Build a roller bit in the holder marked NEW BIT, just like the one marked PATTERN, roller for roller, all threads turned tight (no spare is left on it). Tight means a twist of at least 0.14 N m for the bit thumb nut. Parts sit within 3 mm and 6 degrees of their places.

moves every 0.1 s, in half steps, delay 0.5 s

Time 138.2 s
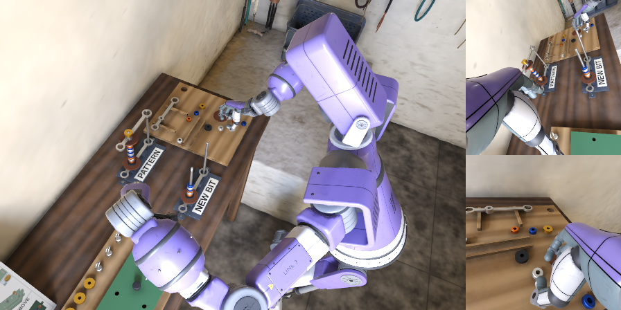C551 R528779503468593482451500587016t517525607i517569608m506543574r490540566e606700534 L473722370500600500515500401096t515512623i521394624m504394625r487393622e530703311

R477520487
R479526488
R486526493
R495520495
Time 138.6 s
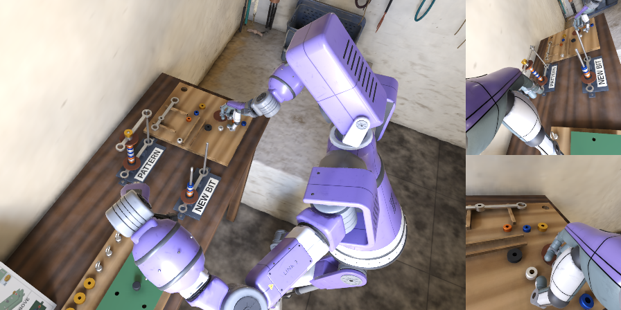C551 R529780504467593482452500588016t517525607i517569608m506543574r490540566e606701534 L473722370500600500515500401096t515512623i521394624m504394625r487393622e530703311

R498510498
R500504500
hold
hold
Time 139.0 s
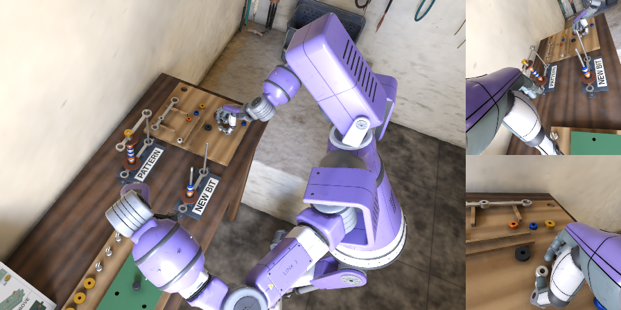C551 R525785502467593482452500588016t517525607i517569608m506543574r490540566e600704533 L473722370500600500515500401096t515512623i521394624m504394625r487393622e530703311

Rt500505500i500495500
hold
Ri501495500
Ri501495500
Rt500502500i501495500
Rt500502500i500495500
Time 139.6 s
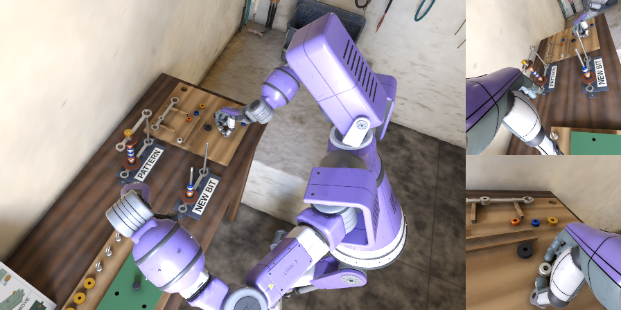C551 R524786502467593482452500588016t517525606i517569608m506543574r490540566e599704532 L473722370500600500515500401096t515512623i521394624m504394625r487393622e530703311

Rt500499499i500499499
Rt500501499i500498498m500500499r500500499
Rt500503499i501497498m500500497r500500497
Rt500504499i501496499
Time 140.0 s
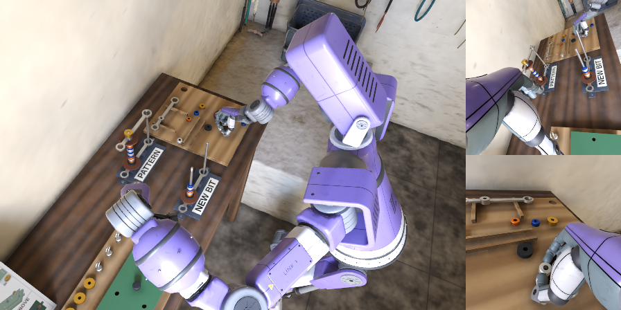C551 R524786502467593482452500588008t518529606i518562608m506543574r490540566e599704532 L473722370500600500515500401096t515512623i521394624m504394625r487393622e530703311

R500490500m500500497r500500497
R500472498t499501499i500497499m500500497r500500497
R493452487500496500500m500500497r500501498
R482436467500488500500m500501498e495470503
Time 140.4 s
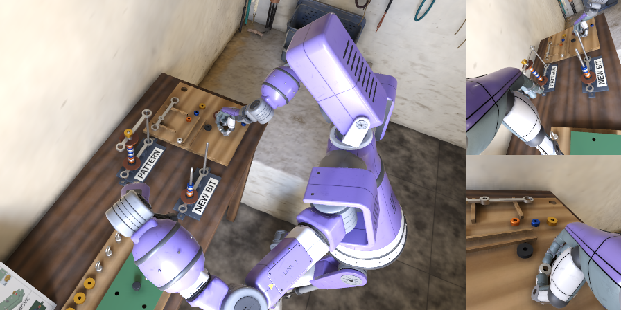C551 R524786502467593482452500588007t518529606i518560607m507543573r490540565e599704532 L473722370500600500515500401096t515512623i521394624m504394625r487393622e530703311

R477426450500482500500e479462499
R472426441500480500500
R472426437500478500500
R472426437500478500500
